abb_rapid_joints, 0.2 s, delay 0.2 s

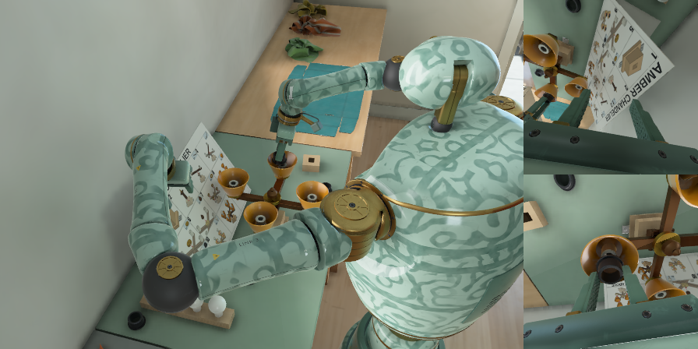R joints 93 15 -93 82 109 -89 50, 532 -8 211, 14 14 -98, -70 71 0, 36. L joints 102 79 -88 107 125 -83 9, 481 365 325, 35 -33 -88, 68 73 -1, 62. Torso joints 358. Base. Camera -279 684 1047, 60 -46 -66, -63 -78 -3
T_ROB_R: MoveAbsJ [92.6,14.7,-93.1,82.2,108.8,-89.1,50.0], vmax, fine, tool0;
T_ROB_R: g_MoveTo 36.5;
T_ROB_L: MoveAbsJ [102.3,79.5,-88.0,107.5,125.0,-82.7,8.5], vmax, fine, tool0;
T_ROB_L: g_MoveTo 62.5;
Set_torso [358.3];
Set_base [0.0,0.0,0.0];

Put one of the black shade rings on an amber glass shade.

T_ROB_R: MoveAbsJ [92.0,15.8,-93.6,84.2,107.8,-88.7,51.0], vmax, fine, tool0;
T_ROB_R: g_MoveTo 26.8;
